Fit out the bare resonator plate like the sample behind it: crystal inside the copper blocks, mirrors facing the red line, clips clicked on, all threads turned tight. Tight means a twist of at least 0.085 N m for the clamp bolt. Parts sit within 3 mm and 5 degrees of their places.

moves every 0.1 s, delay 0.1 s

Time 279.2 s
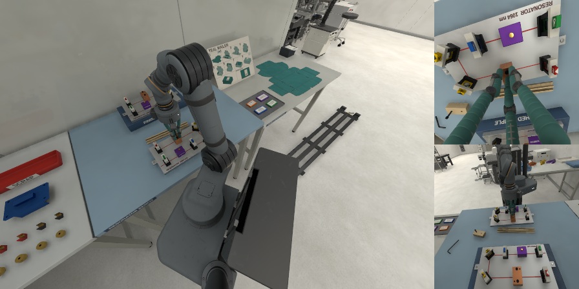C554 R446650372500600500469500405017e484544337

R500500500500443500500
R500500500500444500500
R500500500501444500500
R500500500501443500500
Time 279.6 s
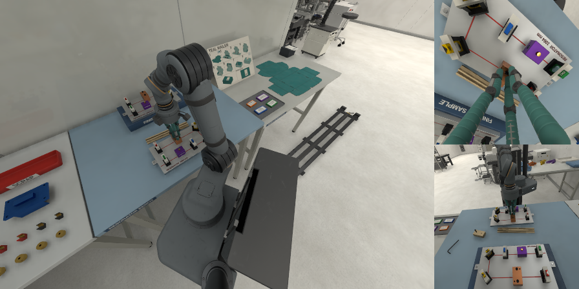C554 R446650372500600500553500415017e484544337

R500500500500443500500
R500500500500443499500
R500501500501444500500
R500502500501448500500
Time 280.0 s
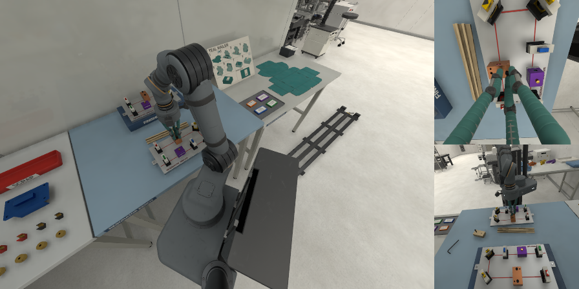C554 R446650372500600500599500487017e484544337

R500501500500467500500
hold
R500500500500499500500
hold
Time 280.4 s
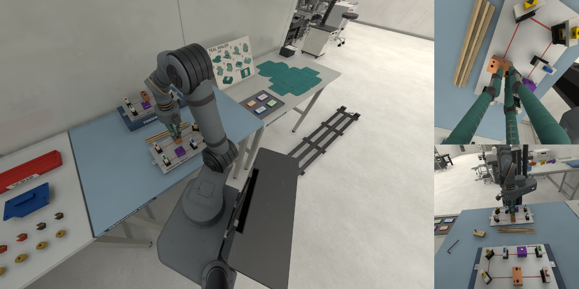C554 R446650372500600500597500526017e484544337

R500500500500504500483
R500500500500525500500e502503500
R500500500500547500500
R500500500500556500500
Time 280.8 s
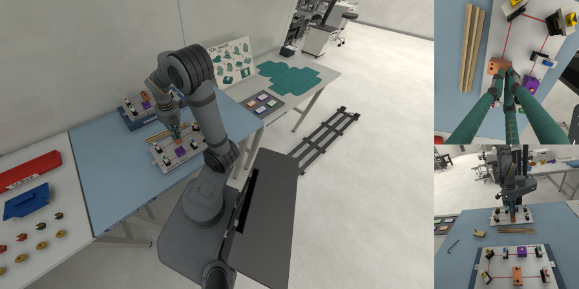C554 R446650372500600500600500500010e484545337

R499500501500557500500
R499500501500557501500
R499500501500557501500
R499500501499557501500
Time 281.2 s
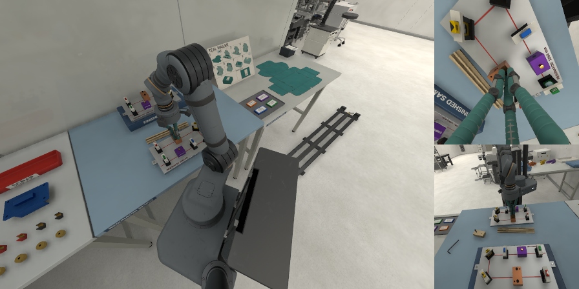C554 R446650372500600500564500423008e484544337

R499500501499557500500
R499500501500558500500e501501501
R499500501500555500500
R499500501500541501500
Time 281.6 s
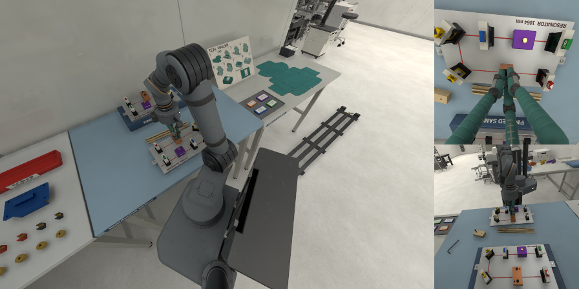C554 R446650372501600500481500402008e484544338

R499500501500527501500
R499500501500520501500
R499500501500518501500
R499500501501518500500
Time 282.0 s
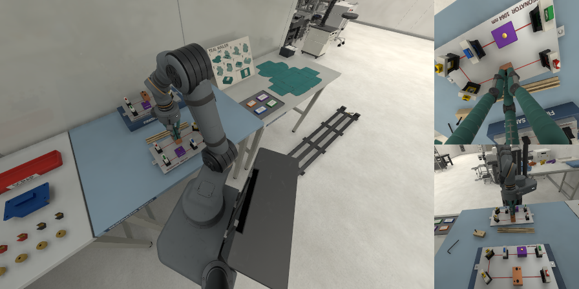C554 R446650372500600499442500418008e483544338

R499500501501522500500
R499500501500535501500
R499500501500549501500
R499500501500556500500
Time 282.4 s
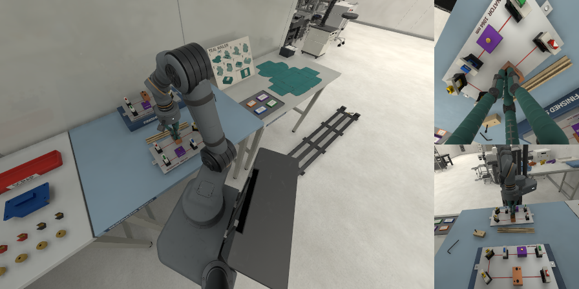C554 R446650372500600500412500453008e483544338

R499500501500557500500
R499500501500557501500
R500500501500557501500
R499500501500557500500e501501500
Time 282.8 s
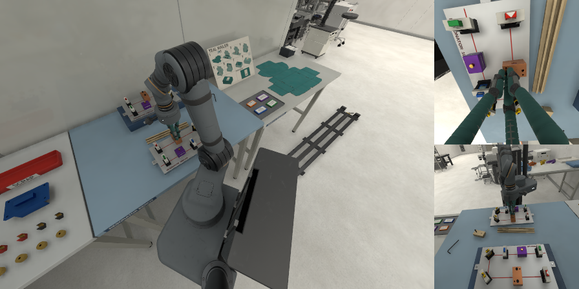C554 R446650372500600500407500538008e482543337

R499500501500558500500
R500500501500558501500
R499500501500557500500
R499500501500557500500
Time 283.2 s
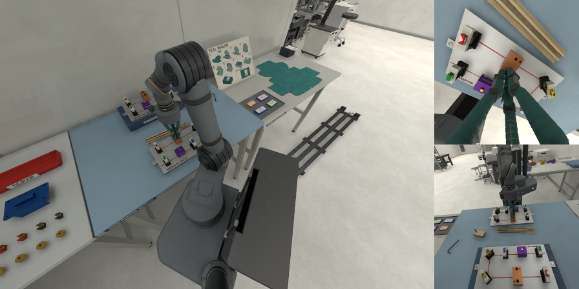C554 R446650372500600500460500592008e482543337

R499500501500557500500
R499500501500558500500
R499500501500554500500
R499500501500533500500
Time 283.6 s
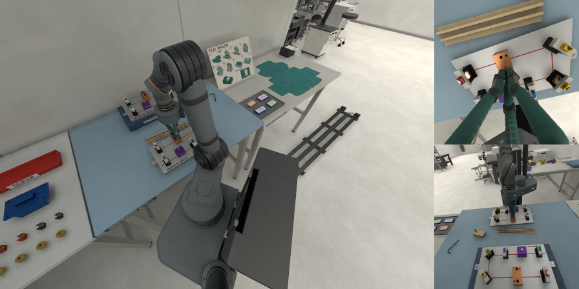C554 R446650372500600500546500589008e481542337

hold
hold
hold
R499500501500475500510e504502502
